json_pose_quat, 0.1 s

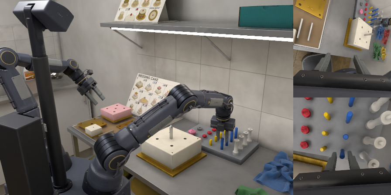R 602 -491 91, 17 0 -98, 0 -100 0, 30. L 383 111 285, 21 -57 -79, -15 -82 55, 64. Base. Camera -628 -757 749, 82 47 -33, 49 -87 -3
{"right": {"position": [0.602, -0.491, 0.091], "rotation": [0.001, -0.996, -0.001, -0.087], "gripper": 0.030}, "left": {"position": [0.383, 0.111, 0.285], "rotation": [0.297, 0.946, -0.039, 0.124], "gripper": 0.064}, "base": [0.000, 0.000, 0.000]}

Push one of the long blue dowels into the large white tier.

{"right": {"position": [0.602, -0.492, 0.092], "gripper": 0.000}}
